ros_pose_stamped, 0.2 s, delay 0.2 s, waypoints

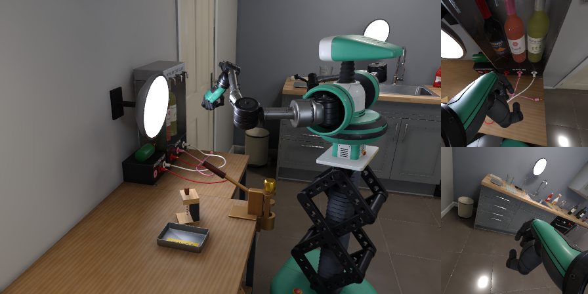R 390 -571 199, 24 -26 -94, 1 -96 27, 12, tips 17 28 106, 17 66 107, 7 43 74, -10 40 66, -21 39 59. L 579 164 268, 10 -40 -91, -65 -72 25, 12, tips 18 -27 106, 18 -66 108, 6 -43 74, -10 -40 66, -21 -39 59. Base. Camera -382 1499 720, 53 -77 -37, -82 -57 2
right_pose: {position: {x: 0.3897, y: -0.5707, z: 0.1988}, orientation: {x: 0.984, y: 0.021, z: 0.119, w: 0.134}}
right_gripper: {position: 0.0121}
right_thumb: {thumb_x: 0.0170, thumb_y: 0.0276, thumb_z: 0.1062}
right_index: {index_x: 0.0174, index_y: 0.0663, index_z: 0.1073}
right_middle: {middle_x: 0.0066, middle_y: 0.0430, middle_z: 0.0742}
right_ring: {ring_x: -0.0095, ring_y: 0.0401, ring_z: 0.0660}
right_little: {little_x: -0.0213, little_y: 0.0393, little_z: 0.0595}
left_pose: {position: {x: 0.5791, y: 0.1635, z: 0.2685}, orientation: {x: 0.921, y: -0.328, z: 0.116, w: 0.177}}
left_gripper: {position: 0.0123}
left_thumb: {thumb_x: 0.0177, thumb_y: -0.0274, thumb_z: 0.1065}
left_index: {index_x: 0.0175, index_y: -0.0662, index_z: 0.1076}
left_middle: {middle_x: 0.0057, middle_y: -0.0432, middle_z: 0.0741}
left_ring: {ring_x: -0.0097, ring_y: -0.0400, ring_z: 0.0664}
left_little: {little_x: -0.0214, little_y: -0.0392, little_z: 0.0594}
base: {forward: 0.0000, left: 0.0000, turn_left: 0.000}

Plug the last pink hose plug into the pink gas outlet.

right_pose: {position: {x: 0.3897, y: -0.5683, z: 0.2003}, orientation: {x: 0.983, y: 0.021, z: 0.119, w: 0.138}}
right_gripper: {position: 0.0132}
right_thumb: {thumb_x: 0.0172, thumb_y: 0.0271, thumb_z: 0.1061}
right_index: {index_x: 0.0173, index_y: 0.0662, index_z: 0.1073}
right_middle: {middle_x: 0.0066, middle_y: 0.0435, middle_z: 0.0735}
right_ring: {ring_x: -0.0096, ring_y: 0.0402, ring_z: 0.0661}
right_little: {little_x: -0.0212, little_y: 0.0392, little_z: 0.0599}
left_pose: {position: {x: 0.5791, y: 0.1662, z: 0.2686}, orientation: {x: 0.920, y: -0.328, z: 0.116, w: 0.180}}
left_gripper: {position: 0.0126}
left_thumb: {thumb_x: 0.0175, thumb_y: -0.0269, thumb_z: 0.1067}
left_index: {index_x: 0.0178, index_y: -0.0669, index_z: 0.1078}
left_middle: {middle_x: 0.0066, middle_y: -0.0433, middle_z: 0.0743}
left_ring: {ring_x: -0.0098, ring_y: -0.0400, ring_z: 0.0667}
left_little: {little_x: -0.0210, little_y: -0.0393, little_z: 0.0592}
base: {forward: -0.0001, left: -0.0300, turn_left: -0.070}
